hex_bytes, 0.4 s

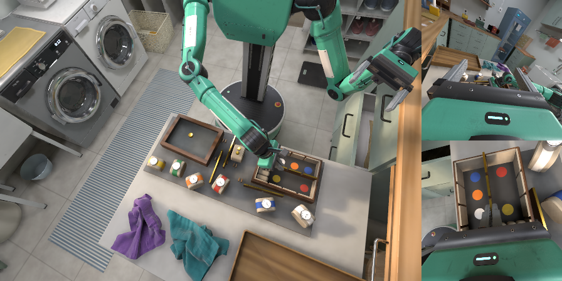R 193 820 268, 56 79 -23, -38 0 -92, 4. L 387 488 359, -69 7 -72, -71 -27 65, 110. Camera 884, -10 89 44, 99 12 0

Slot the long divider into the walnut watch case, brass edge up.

7B1808866800800800FF4800800800800800800000
